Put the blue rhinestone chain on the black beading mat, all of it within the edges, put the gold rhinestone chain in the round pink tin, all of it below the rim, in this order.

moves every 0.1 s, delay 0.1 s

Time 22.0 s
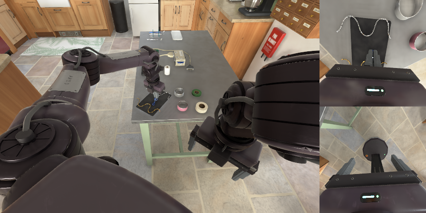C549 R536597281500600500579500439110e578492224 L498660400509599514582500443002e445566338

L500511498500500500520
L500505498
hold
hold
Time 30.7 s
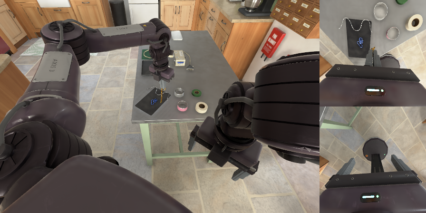C549 R536598282500600500579500439110e578492225 L509629389509599512581500442002e444547338

L540500499501499500500
L538500498502499499500
L535500497
L528499498
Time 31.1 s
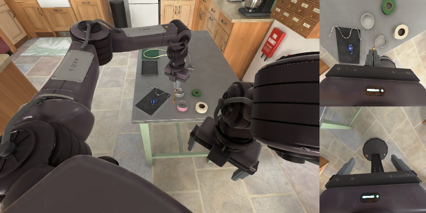C549 R536598282500600500579500439110e577492225 L526630389509599514582500443002e459548340

L521500498
L514504498
L508509498
L503518499
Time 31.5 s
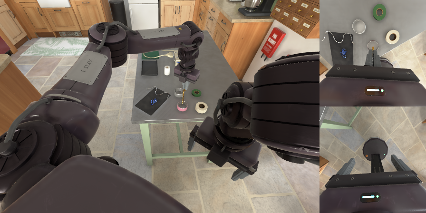C549 R535598282500600500579500439110e577492225 L537631389510599514582500443002e469549340

L500526498
L499532497
L498535496e505515498
L497535495e506514499
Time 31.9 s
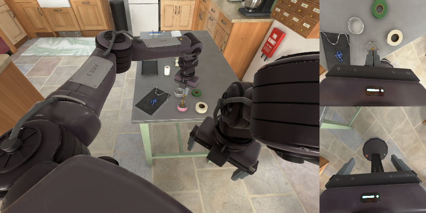C549 R535598282500600500579500439110e577492225 L537642389510599514582500442002e471555339

L497533494
L498529495
L499523496
L500516497
